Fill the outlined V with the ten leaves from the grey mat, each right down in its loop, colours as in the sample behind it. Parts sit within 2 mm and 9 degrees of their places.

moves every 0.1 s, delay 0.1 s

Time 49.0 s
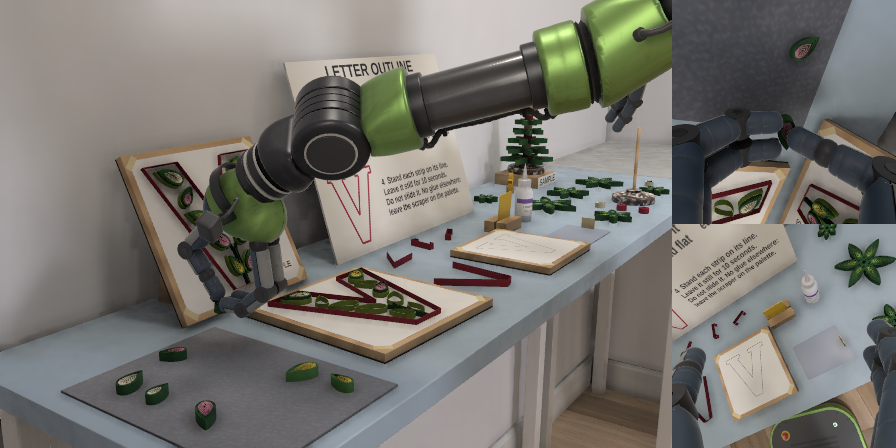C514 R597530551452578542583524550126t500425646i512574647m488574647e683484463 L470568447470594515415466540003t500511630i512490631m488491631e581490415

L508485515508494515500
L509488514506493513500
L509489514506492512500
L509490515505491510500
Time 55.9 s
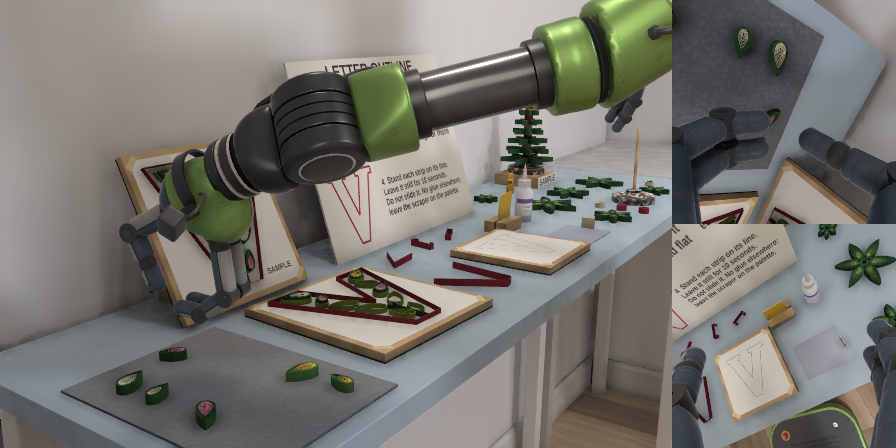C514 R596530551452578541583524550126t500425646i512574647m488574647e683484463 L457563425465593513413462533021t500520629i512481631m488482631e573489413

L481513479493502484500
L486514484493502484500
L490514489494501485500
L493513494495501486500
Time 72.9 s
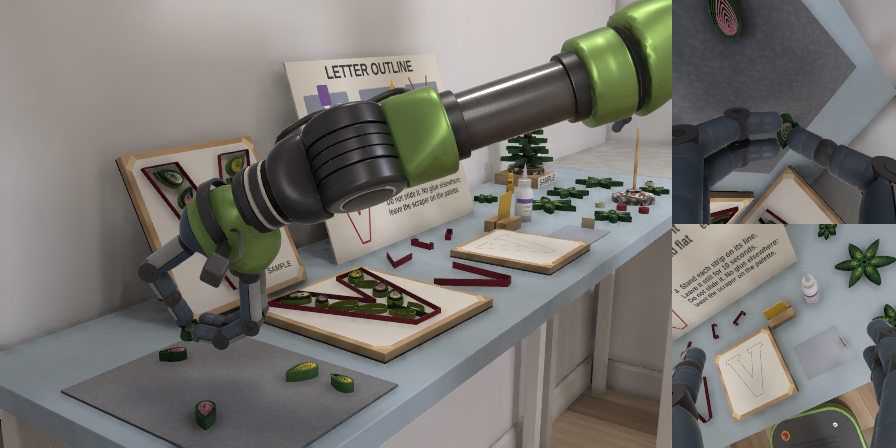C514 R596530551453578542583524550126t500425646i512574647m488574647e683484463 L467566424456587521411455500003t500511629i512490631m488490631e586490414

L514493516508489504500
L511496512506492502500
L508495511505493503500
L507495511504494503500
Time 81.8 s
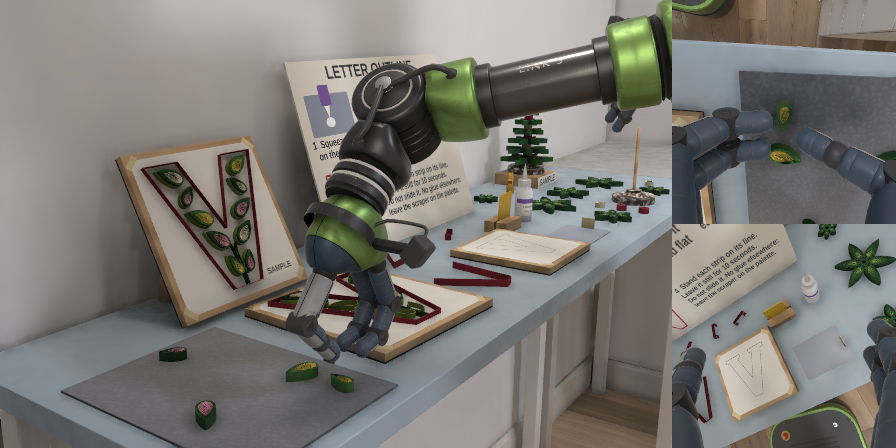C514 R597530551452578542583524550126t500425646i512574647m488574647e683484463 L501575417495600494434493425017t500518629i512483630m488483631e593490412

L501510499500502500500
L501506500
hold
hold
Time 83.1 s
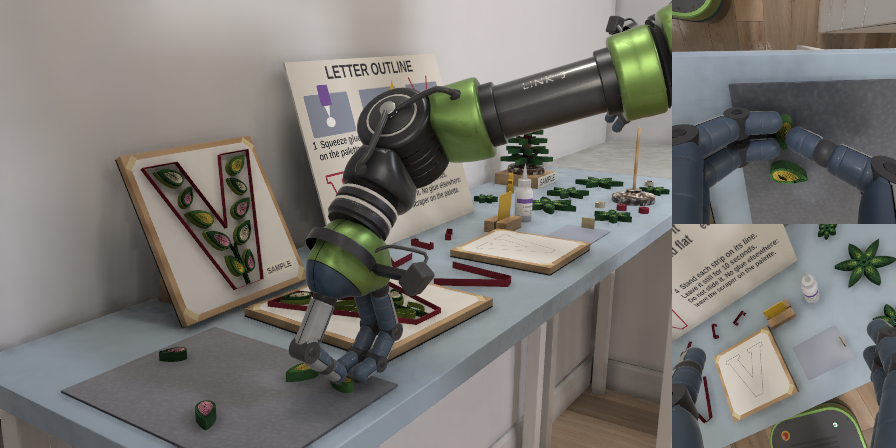C514 R597530551452578542583524550126t500425646i512574647m488574647e683484463 L501578417495600495432493427003t500510630i512490631m488490632e593490412

L501501500t500498498i500502498m500503498
hold
hold
hold
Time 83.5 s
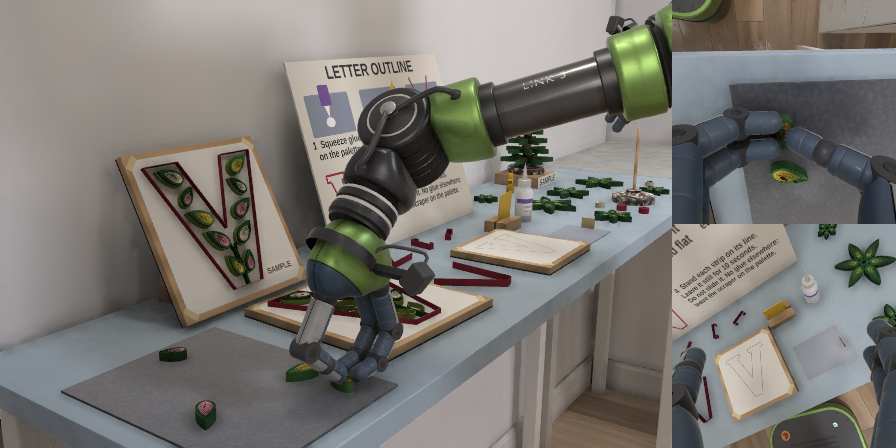C514 R597530551452578542583524550126t500425646i512574647m488574647e683484463 L502578417495600495432493427003t500510629i512490631m488490631e593490412

L501498500
L501494500500500502500
L502486502501499508500
L504479504502499515500
L508475509503498521500
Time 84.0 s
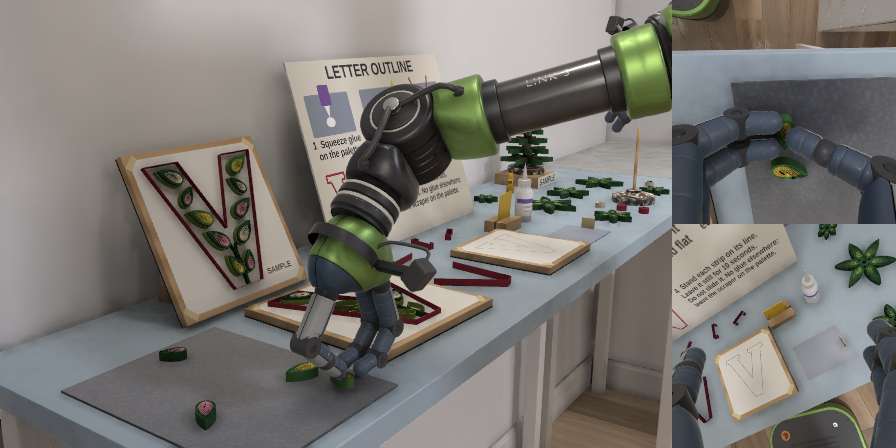C514 R596530551453578542583524550126t500425646i512574647m488574647e683484463 L502576418490599495432490427003t500510630i512490630m488490631e597489410

L510475514505498523500
L512478519507496523500
L513481523510495521500
L514484527513494517500
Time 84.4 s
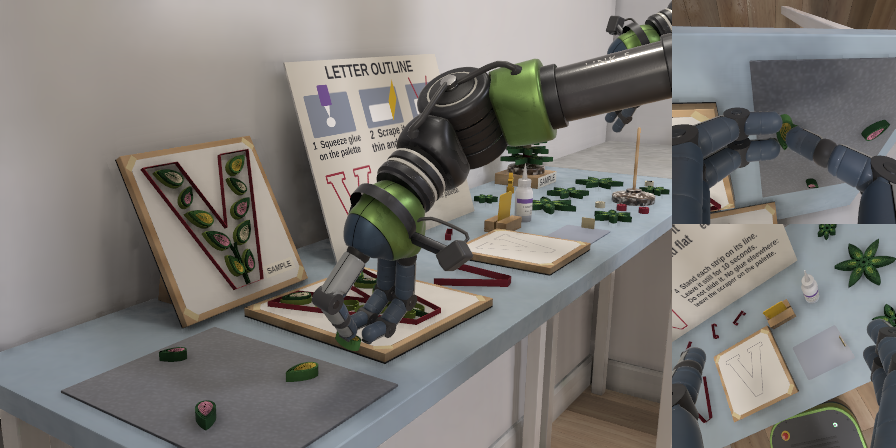C514 R597530551452578542583524550126t500425646i512574647m488574647e683484463 L504568423465594500439477424003t500510630i512490630m488490631e609487403

L515487531516493511500
L516489534518491502500
L516492536517490494500
L515494537511490487500
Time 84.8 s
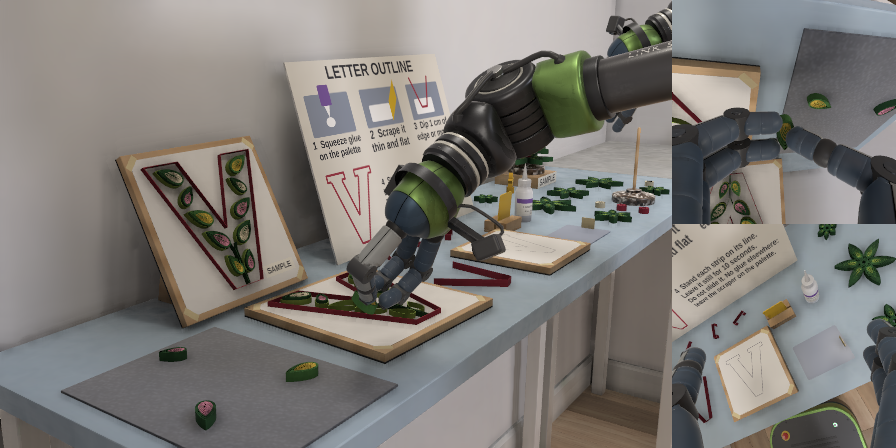C514 R597530550452578542583524550126t500425646i512574647m488574647e683484463 L509563434454588512449485415003t500510630i512490630m488490631e610485397

L515497539504492482500
L515501538497493479500
L514504537492495478500
L512508534489496478500
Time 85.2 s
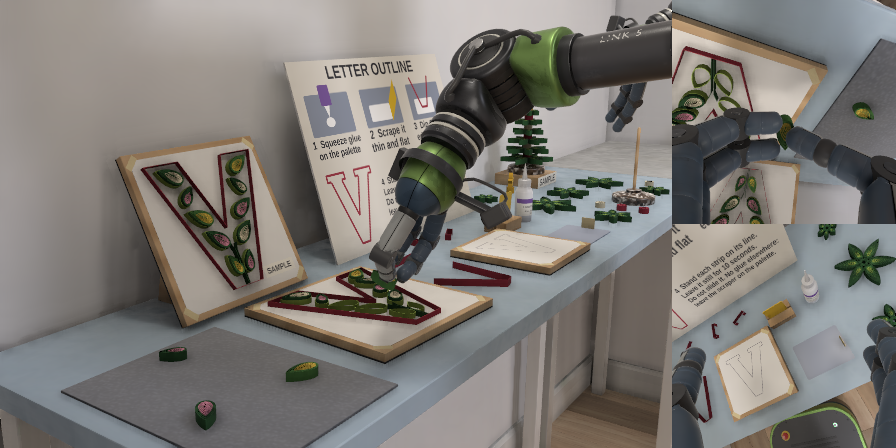C514 R597530550452578542583524550126t500425646i512574647m488574647e683484463 L515562447470595512457498410003t500510630i512490630m488490631e599488402

L510510530487496478500
L508512524486497479500
L506513518486497480500
L504513511488498484500
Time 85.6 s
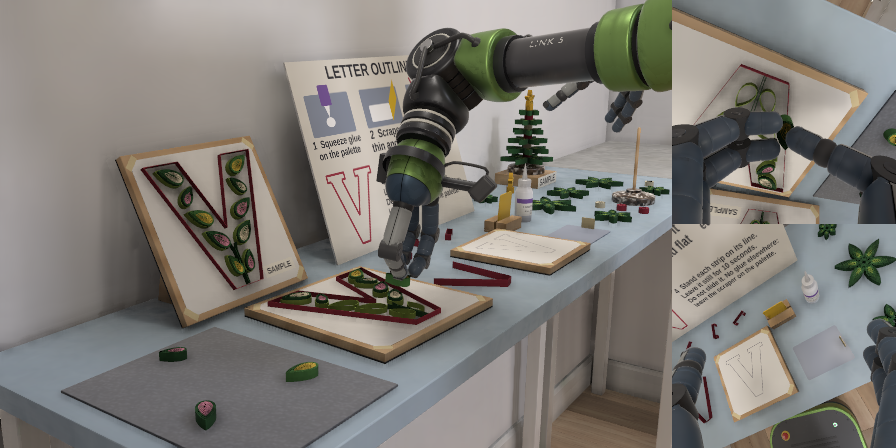C514 R597530551453578542583524550126t500425646i512574647m488574647e683484463 L519566456494600496461494408003t500510630i512490630m488490631e585490415

L502512506491499489500
L501508502495499494500
L501503500498500497500t500497498i500501500m500502499
hold
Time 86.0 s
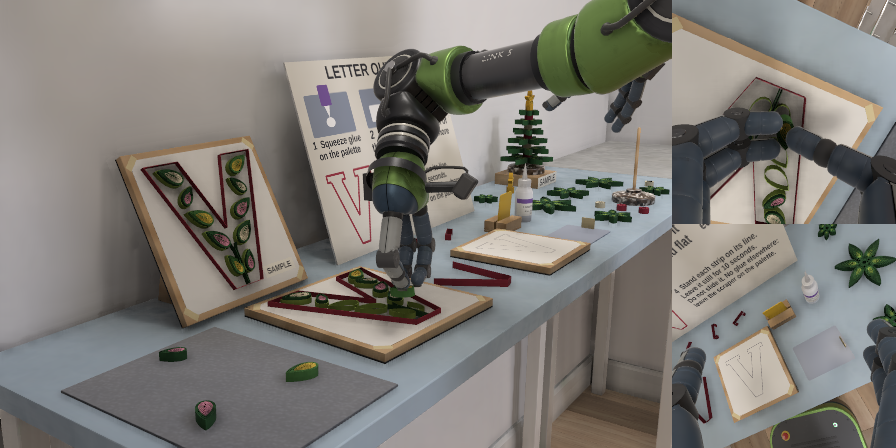C514 R596530551453578541583524550126t500425646i512574647m488574647e683484463 L519570458506599486461490408003t500510630i512490630m488490631e578489422

hold
hold
L500506500500501500500
L501511500500503500500
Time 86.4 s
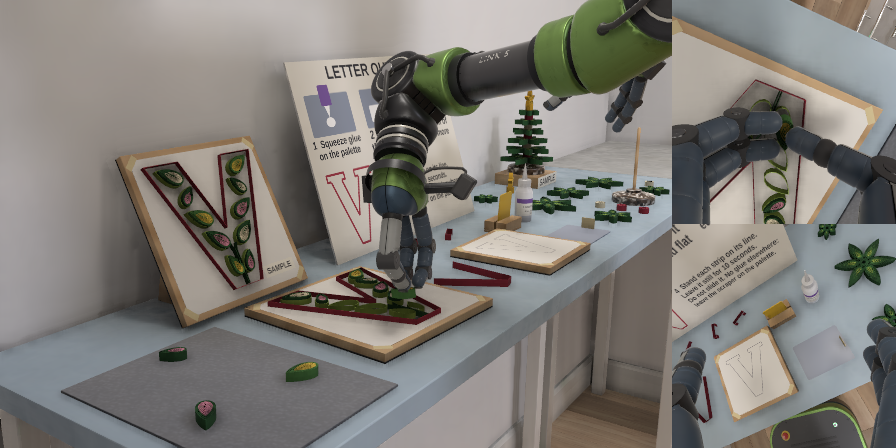C514 R597530551452578542583524550126t500425646i512574647m488574647e683484463 L519570458507599486461490409003t500510629i512490631m488490631e578489422

L501512499
L501509499
L499505500
L499504500
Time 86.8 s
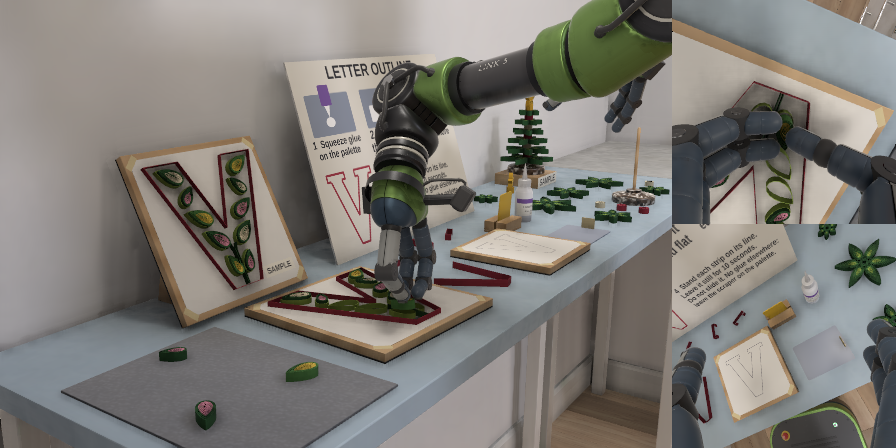C514 R597530551452578541583524550126t500425646i512574647m488574647e683484463 L519574458507599486458490410003t500510629i512490631m488490631e577489423

L500503500502500504500
L502503499503500508500
L502501499503500508500
hold
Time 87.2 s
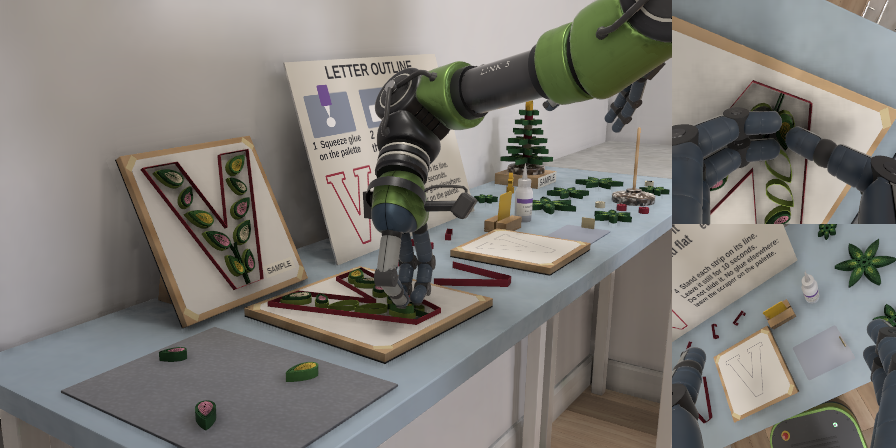C514 R597530551452578541583524550126t500425646i512574647m488574647e683484463 L519575458502599488459489409003t500510629i512490631m488490631e580489421

hold
hold
hold
hold
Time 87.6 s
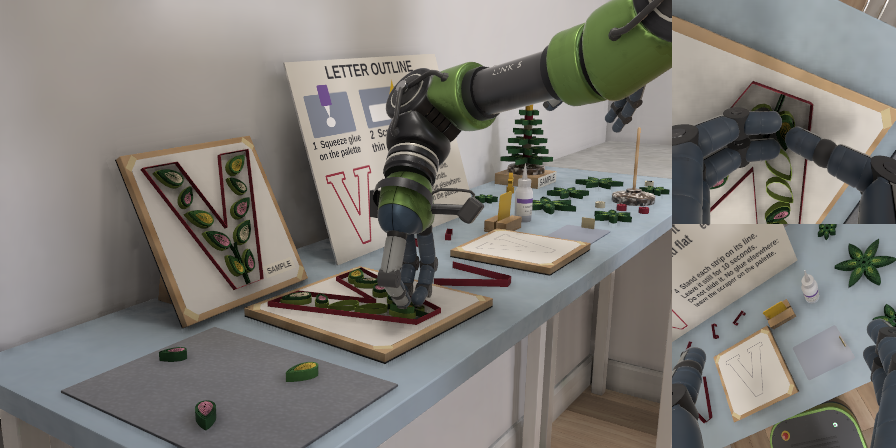C514 R597530551452578541583524550126t500425646i512574647m488574647e683484463 L519575458499599489459489409003t500510629i512490631m488490631e580490421

L501500499
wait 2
L501501499501500503500
L501502499502500505500t500498499m500502499
L501501498502500505500t500499500i500501500m500501500
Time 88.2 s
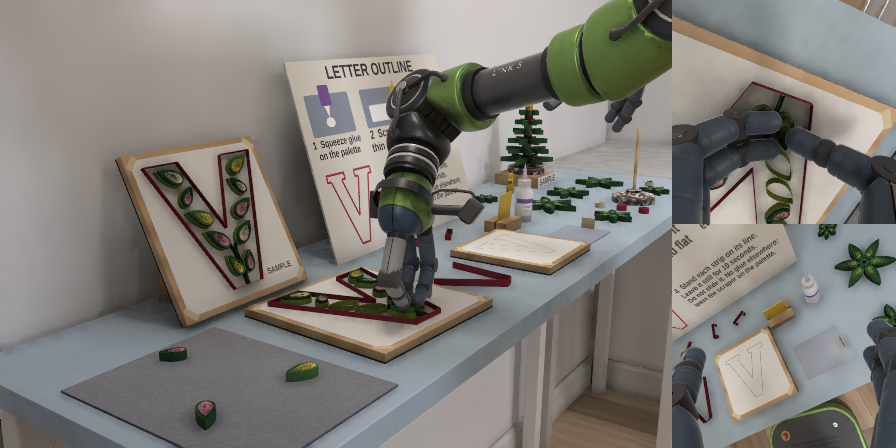C514 R597530551452578541583524550126t500425646i512574647m488574647e683484463 L519576458498599489459489409003t500510629i512490631m488490631e581490420

L501500499501500503500t500501500i500499500m500499500
L501498499t500502500i500497500m500498500
L501496499501500501500t500504500i500496500m500496500
L500489497505502506500t500504500m500496500
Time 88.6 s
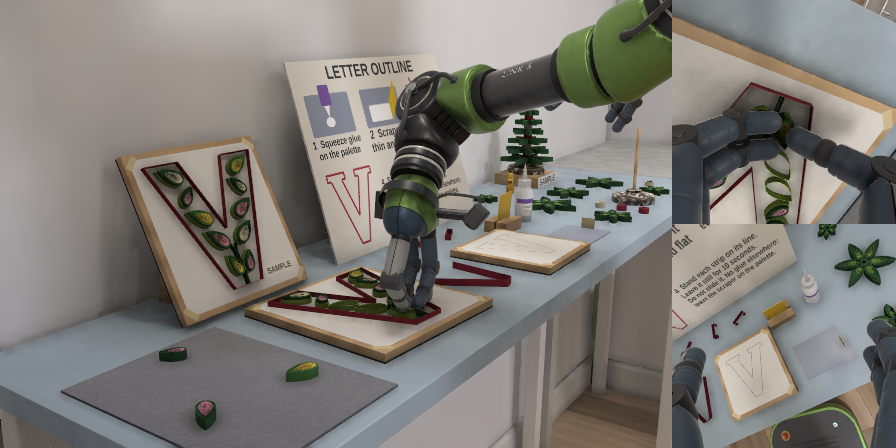C514 R597530551452578542583524550126t500425646i512574647m488574647e683484463 L519576458494599490460489409005t500511629i512488631m488489631e582490419

L499483495510504511500t500504500m500496500
L497480491513506516500t500506500i500495500m500494500
L494479487514506517500
L490481483514507518500
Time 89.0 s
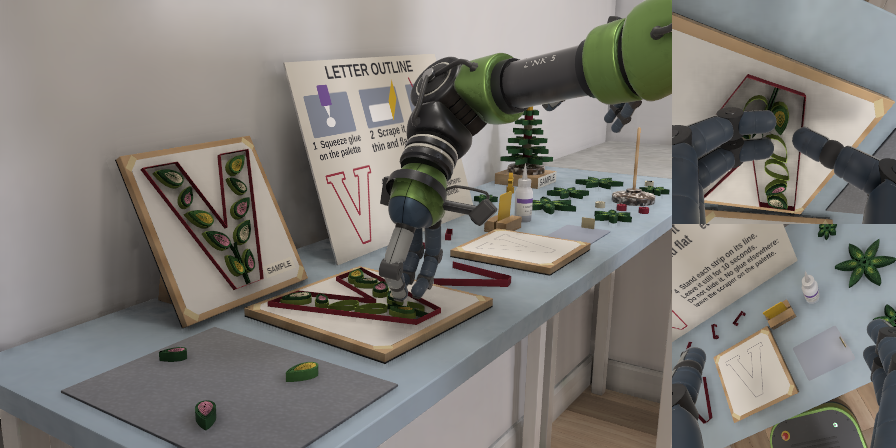C514 R597530551452578541583524550126t500425646i512574647m488574647e683484463 L518571457481598502457493410016t500517629i512484631m488484631e591490408

L486482480512508519500
L483485477509510520500t500501500
L480487475505511521500
L478489472501511521500
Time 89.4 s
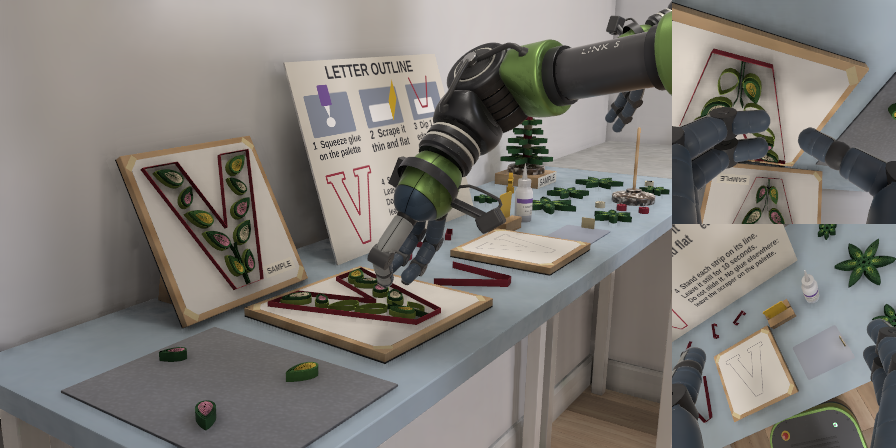C514 R597530551452578542583524550126t500425646i512574647m488574647e683484463 L513564450462591517449495414021t500519630i512482631m488481631e603487398

L476490470496511520500
L474491468491512518500
L472493466487512516500
L471496465484511513500
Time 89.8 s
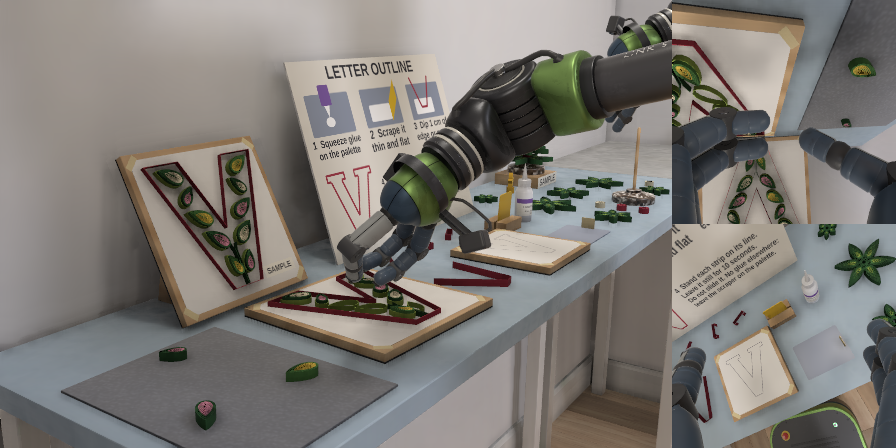C514 R597530550452578542583524550126t500425646i512574647m488574647e683484463 L504561440445581520440479423021t500520630i512481631m488481631e610485398

L469498464482511509500
L467499464481511504500
L467501463480510498500
L467502463482510493500
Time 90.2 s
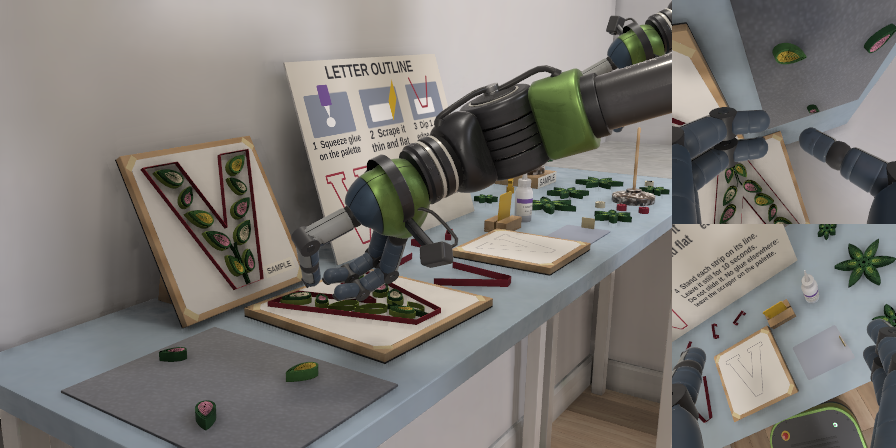C514 R597530551452578542583524550126t500425646i512574647m488574647e683484463 L493560428440579512433459438021t500520630i512481631m488481631e610487405

L468504464483509489500
L468504465487506485500
L470506468490502482500
L473508471493502480500
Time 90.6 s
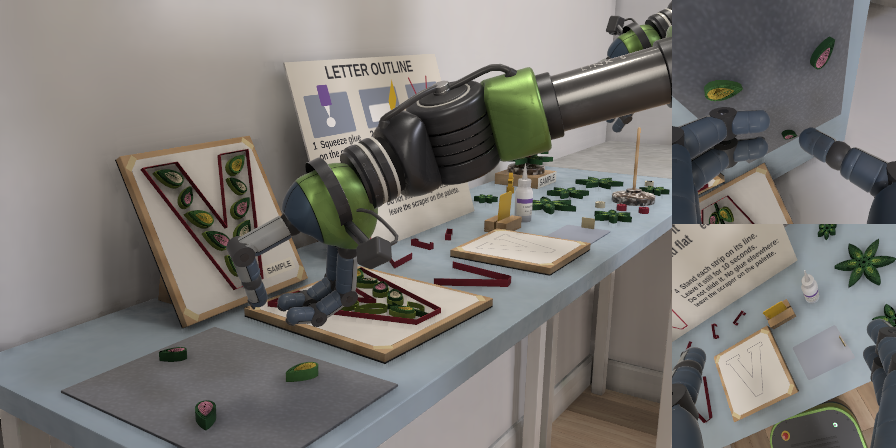C514 R597530551452578542583524550126t500425646i512574647m488574647e683484463 L482562415452588501422459453021t500520630i512481631m488481631e600489412

L476510475495505479500
L480511479496510479500
L483511483496513481500
L488512487497516483500
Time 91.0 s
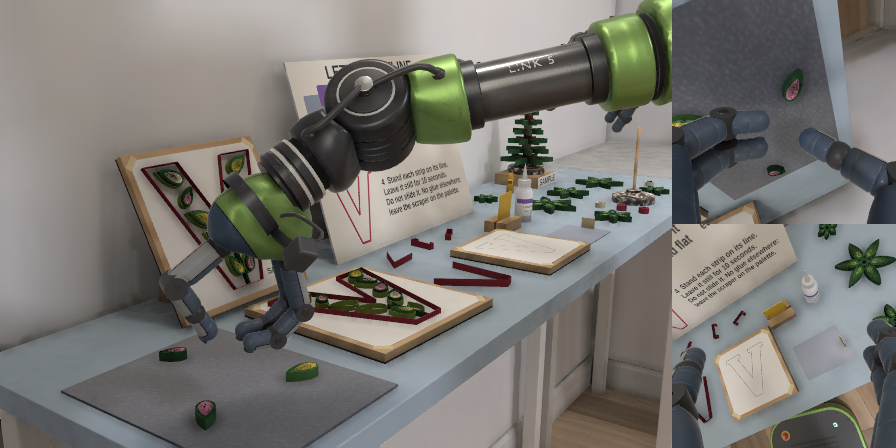C514 R596530551452578541583524550126t500425646i512574647m488574647e683484463 L474566407475597498411476460021t500520630i512481631m488481631e584490414

L492512490498518486500
L495511494499516490500
L498509496499512494500
L500506498499507497500
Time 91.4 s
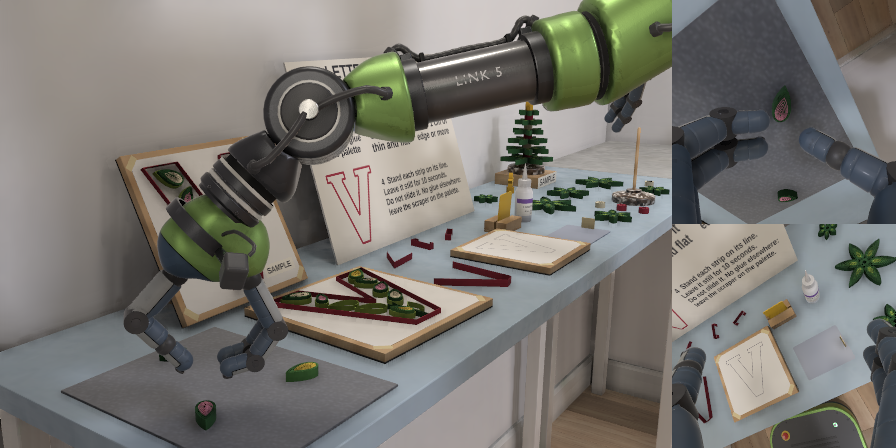C514 R596530550452578542583524550126t500425646i512574647m488574647e683484463 L471570404490600499403490479021t500520630i512481631m488481631e575489413

hold
hold
hold
hold
hold
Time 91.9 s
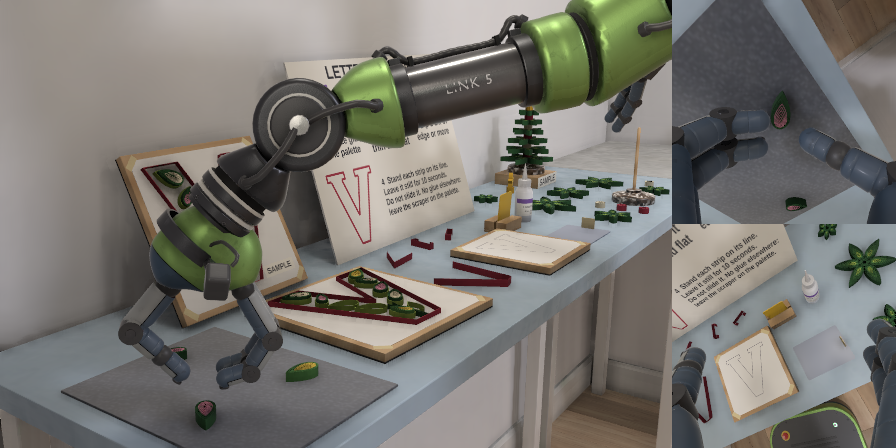C514 R596530551453578542583524550126t500425646i512574647m488574647e683484463 L471572403492600499402492483021t500520630i512481631m488481631e574489413

hold
L501499501
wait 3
L502508500500501500500
L503515500
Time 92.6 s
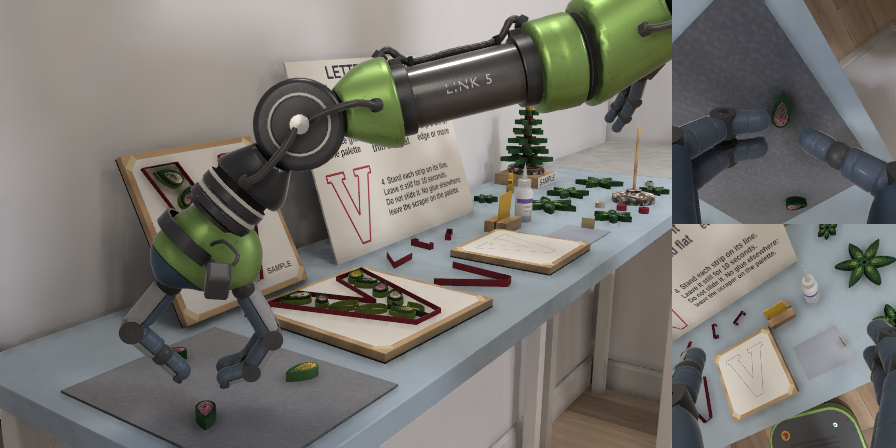C514 R596530551452578542583524550126t500425646i512574647m488574647e683484463 L471572404492600499402492483021t500520630i512481631m488481631e574489413

L502518500
L502515500
L501510500
L501506499
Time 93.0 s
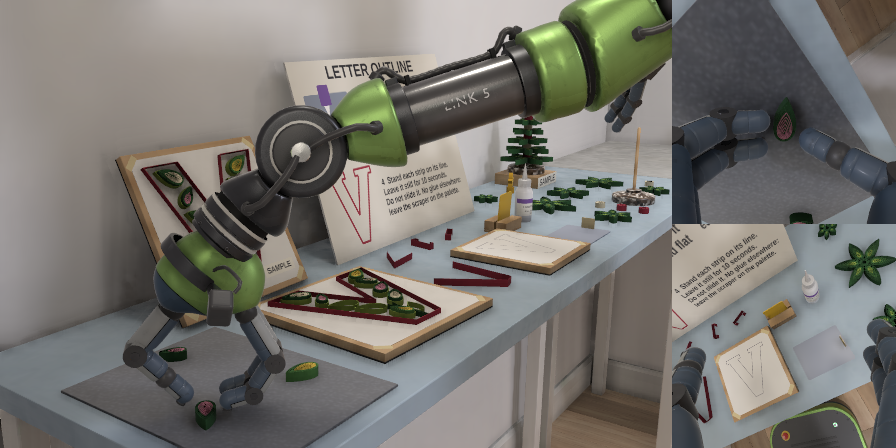C514 R596530551453578542583524550126t500425646i512574647m488574647e683484463 L472578404492600499402492484021t500520630i512481631m488481631e572489413

L500502499500500500500
L501500499
L501499500
Lt500496500i500505500m500505500
Lt500495500i500506500
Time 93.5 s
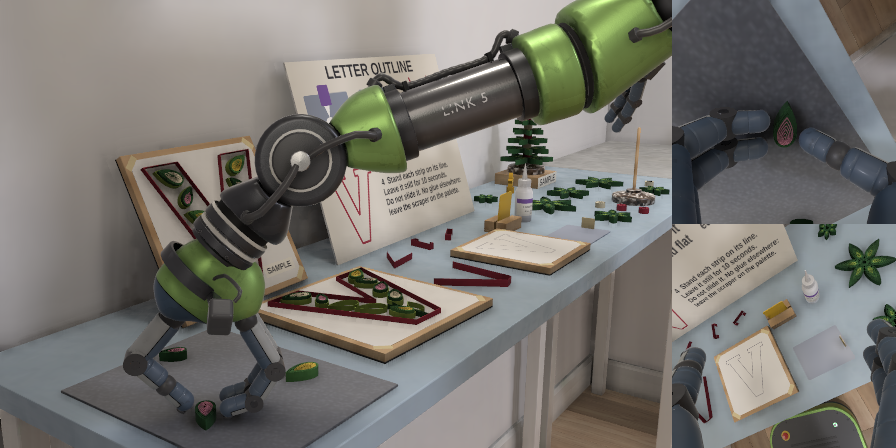C514 R596530551453578542583524550126t500425646i512574647m488574647e683484463 L471579404492600499402492484020t500519630i512482631m488482631e572489413

Lt500495500m500506499
Lt500495500i500506499m500506499
Lt500495500i500506500m500506500
Lt500495500i500505500m500505500
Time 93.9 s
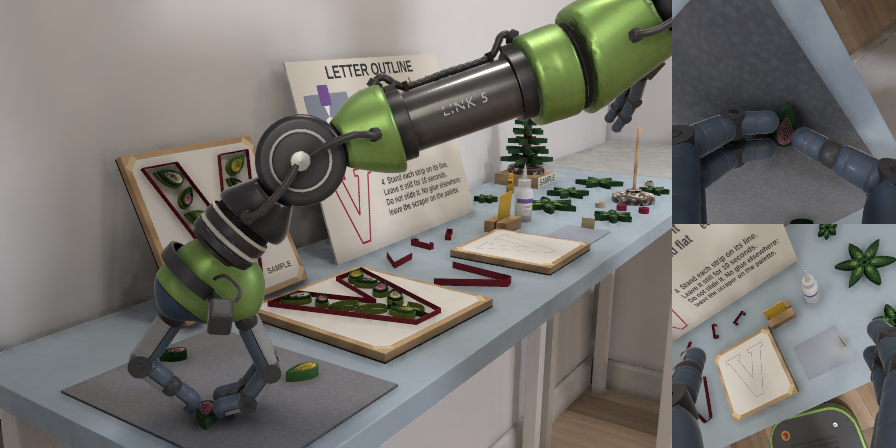C514 R596530551452578542583524550126t500425646i512574647m488574647e683484463 L471578404492600499402492484007t500513630i512488631m488488631e572489413

Lt500495500i500500499m500500499
Lt500498498i500502498m500502498
Lt500498497i500503497
Lm500504498
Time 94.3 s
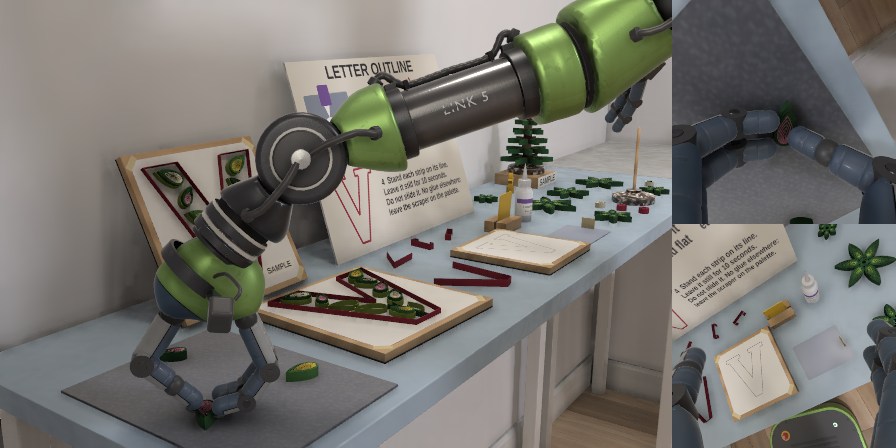C514 R597530551452578542583524550126t500425646i512574647m488574647e683484463 L471578404492600499402492484007t500512630i512488631m488488631e572489413

hold
Lm500503499
hold
hold
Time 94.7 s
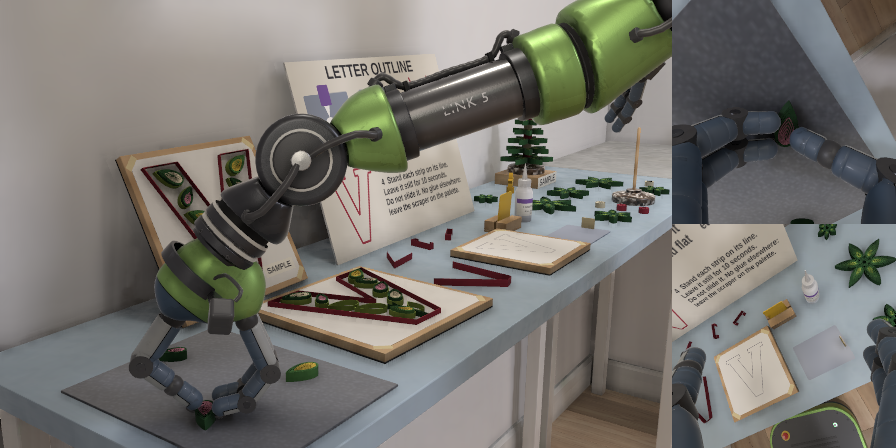C514 R597530551452578542583524550126t500425646i512574647m488574647e683484463 L472579404492600499402492484007t500513629i512489631m488489631e572489413

hold
hold
hold
L500500499
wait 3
L501497500
L501494500500500501500
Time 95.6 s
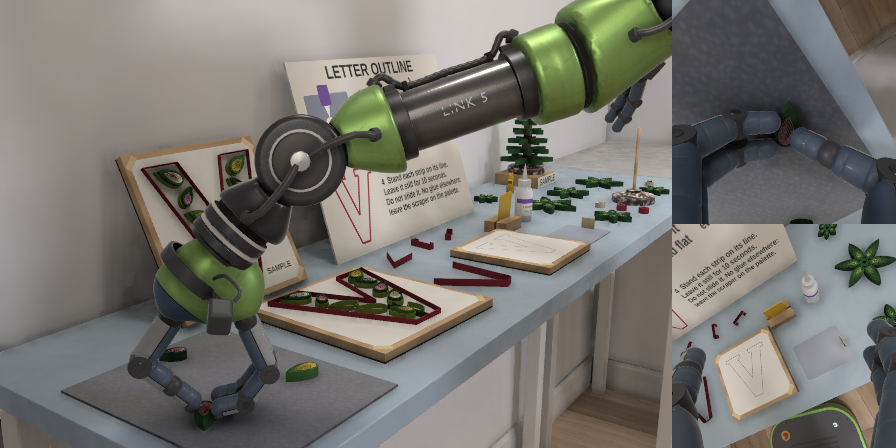C514 R597530551452578542583524550126t500425646i512574647m488574647e683484463 L471578404492600499402492484007t500513629i512489631m488489631e572489413

L502489502497501507500
L504484503494502513500
L507481506492504518500
L510480509493507520500
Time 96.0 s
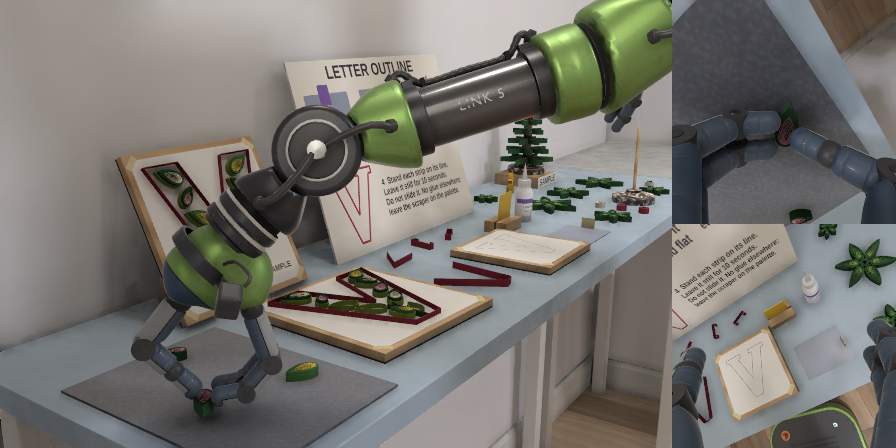C514 R596530550453578542583524550126t500425646i512574647m488574647e683484463 L472574404481598493403480486007t500513629i512489631m488489631e580490413

L512482513494509520500
L513484515495511519500
L512488515497511516500
L511490513498510513500
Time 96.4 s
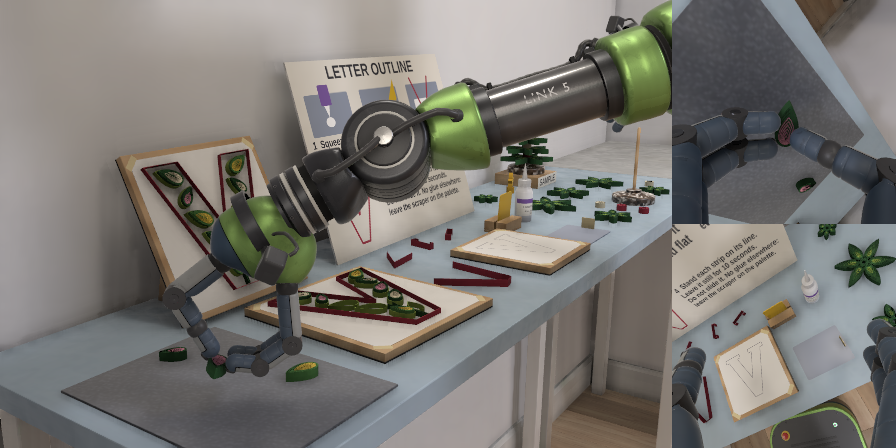C514 R597530551452578542583524550126t500425646i512574647m488574647e683484463 L475568409459591491409459499007t500513629i512489631m488489631e593490414

L509492511499509510500
L510493512499510509500
L513492517500513510500
L518491522500517510500
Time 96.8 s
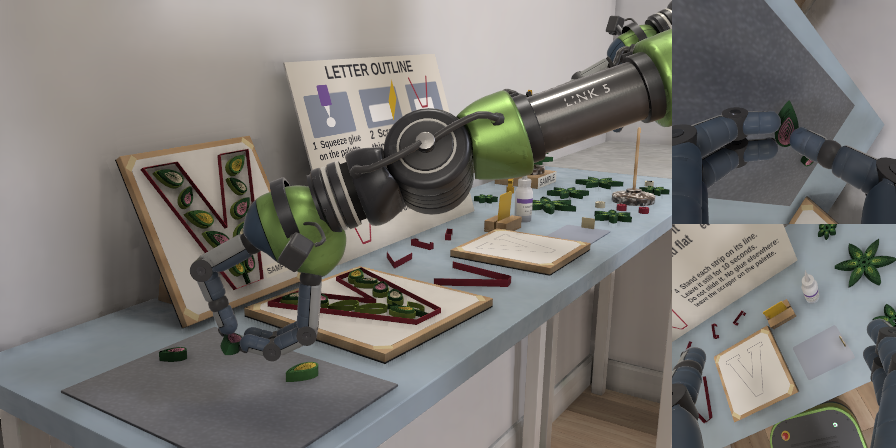C514 R597530551453578542583524550126t500425646i512574647m488574647e683484463 L478565413447585495415448510007t500513629i512489631m488489631e600489414

L521490526500520509500
L522491529501522507500
L523493530501522506500
L523495531501522504500
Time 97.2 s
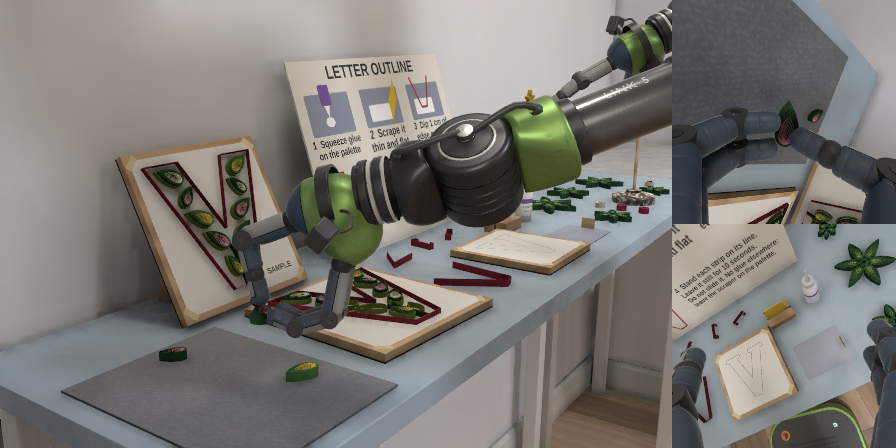C514 R597530551452578542583524550126t500425646i512574647m488574647e683484463 L485562423440579509426440530007t500513629i512489631m488489631e608488414

L523495532500522502500
L523496533499523500500
L524498533498523498500
L523499533498523497500
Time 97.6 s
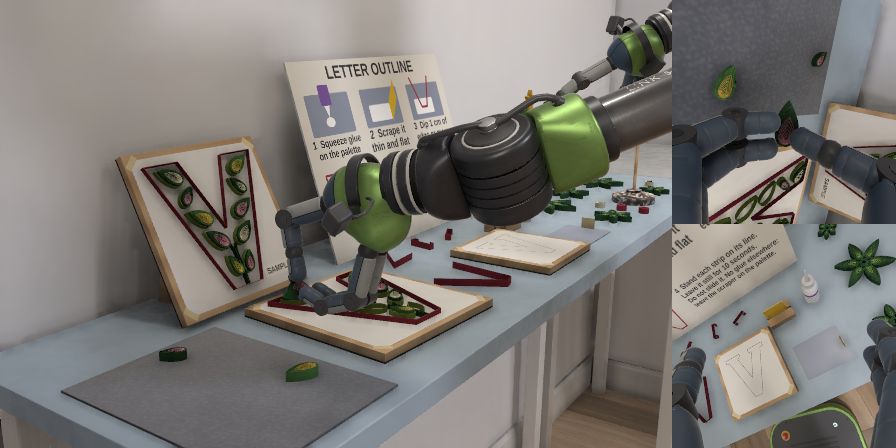C514 R597530551452578542583524550126t500425646i512574647m488574647e683484463 L493561435443579524437440549007t500513629i512489631m488489631e612487414

L523501533497523495500
L522501532497523494500
L521502531496522493500
L519504530495522492500
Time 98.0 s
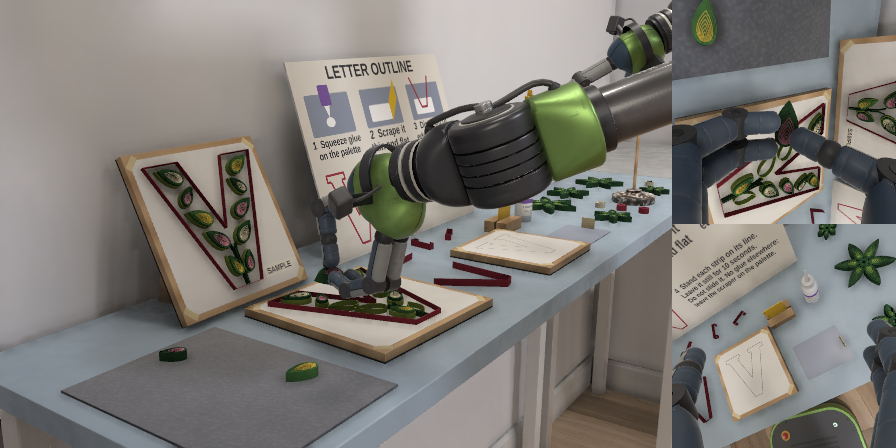C514 R597530551452578542583524550126t500425646i512574647m488574647e683484463 L501561447456583534449446567007t500513629i512489631m488489631e612486413

L517505528494521491500
L516506526493520490500
L514507523492519489500
L512509520490518488500
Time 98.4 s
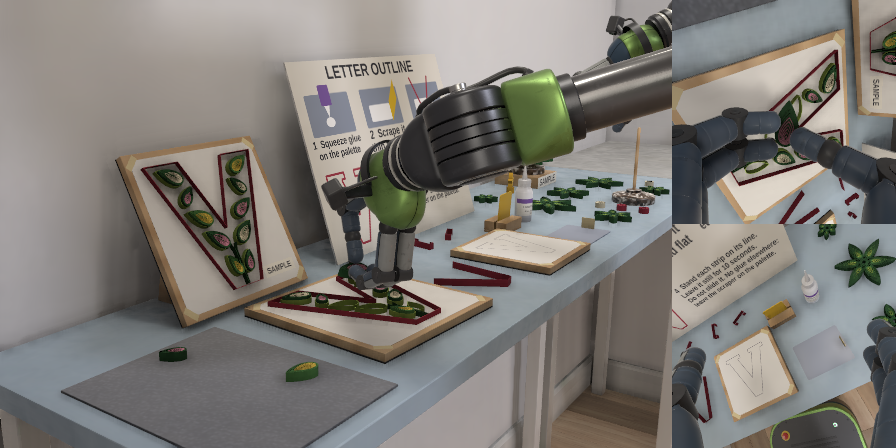C514 R597530551452578542583524550126t500425646i512574647m488574647e683484463 L507564456474590535461457582007t500513629i512489631m488489631e607488411

L509509516489517488500t500498500i500502500m500503498
L507510513488516487500
L505510510488514487500
L503509507487512487500
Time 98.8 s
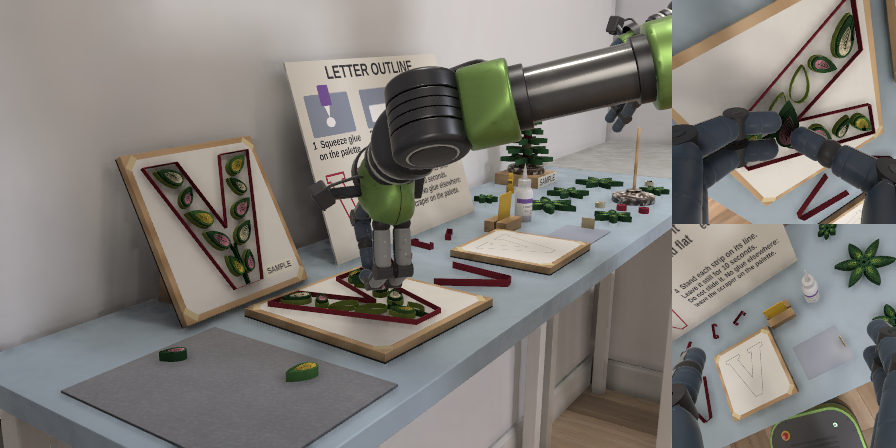C514 R597530551452578542583524550126t500425646i512574647m488574647e683484463 L510568461494597525473474593007t500513630i512489631m488489630e597489411

L501508504488510489500
L500506502490507491500
L500504501494504494500
L501501500497502497500t500497498
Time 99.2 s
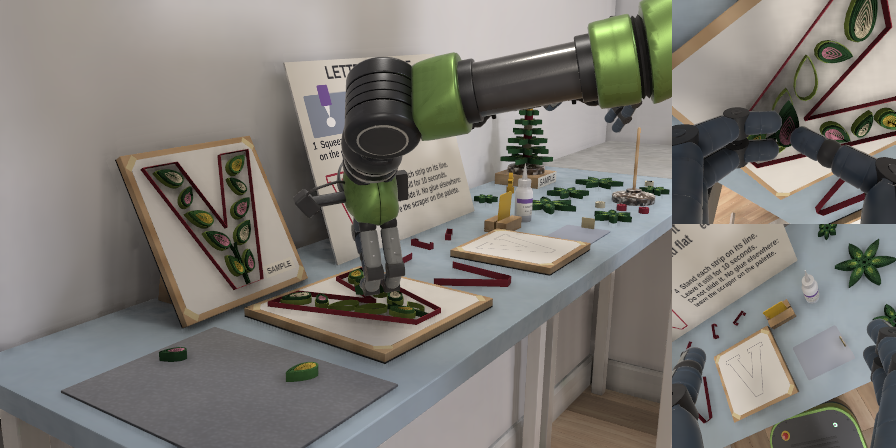C514 R596530551453578542583524550126t500425646i512574647m488574647e683484463 L511570462507599513480489597007t500514630i512490631m488489630e588490413

hold
hold
L501499500
L501501500501500501500
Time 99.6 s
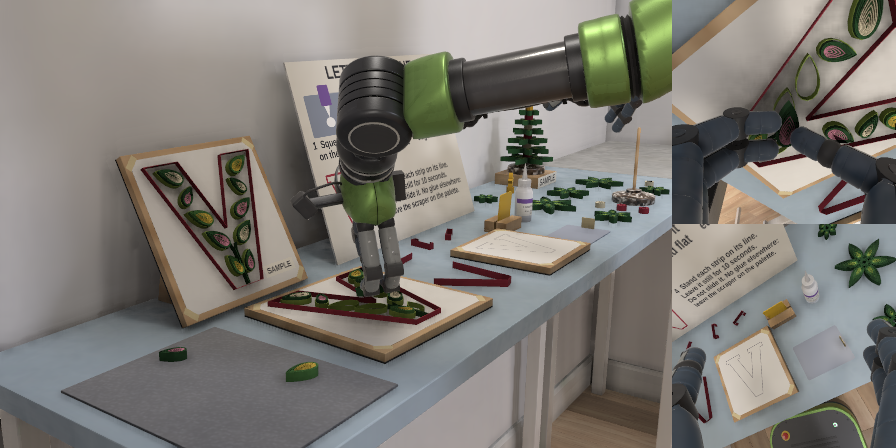C514 R597530551452578542583524550126t500425646i512574647m488574647e683484463 L511570462508599512481490598007t500513630i512489631m488489630e588490413

L502507499505499505500
L503512499507498507500
L503512498506498506500
L500508499
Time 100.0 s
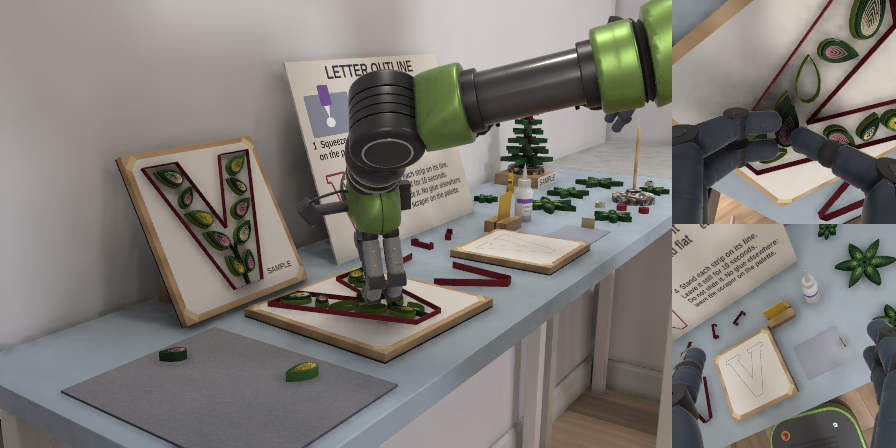C514 R597530551452578541583524550126t500425646i512574647m488574647e683484463 L511573462502598518480483597007t500513630i512489631m488489630e591490413

L498505499
L498504500500500502500
L500503500499500505500
L502503500499500507500m500501500
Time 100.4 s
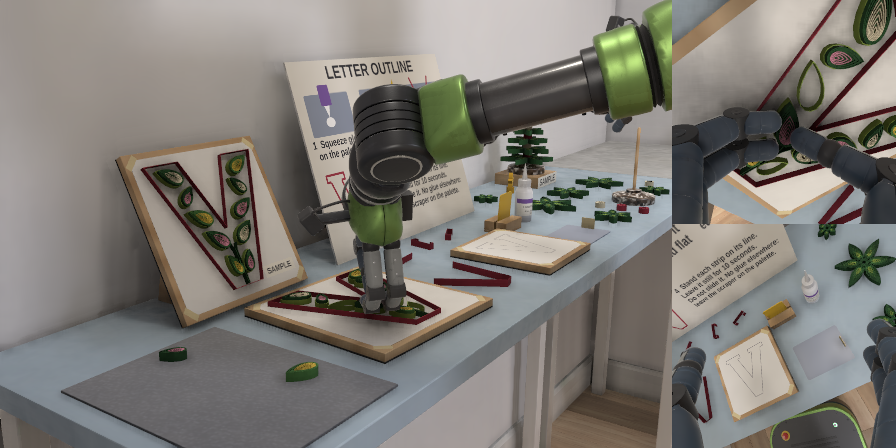C514 R597530551452578542583524550126t500425646i512574647m488574647e683484463 L511575462500598518480482596007t500513630i512489631m488489630e591490412

L502501499499500506500
hold
hold
hold
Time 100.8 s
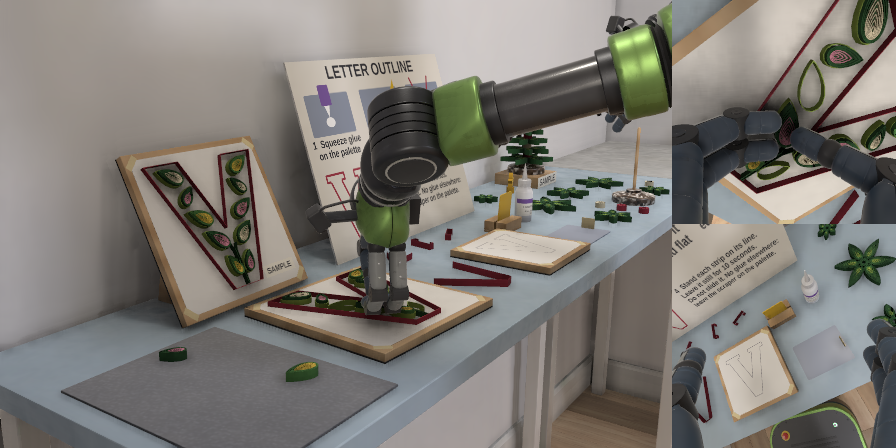C514 R597530551452578542583524550126t500425646i512574647m488574647e683484463 L511575462495598517481482597007t500513630i512489631m488489630e593490412

L500501500500500501500
L501502500500500503500
L501502500499500505500
L502502500500500505500t500499500i500501500
L501502500500500503500t500501500i500499500m500499501
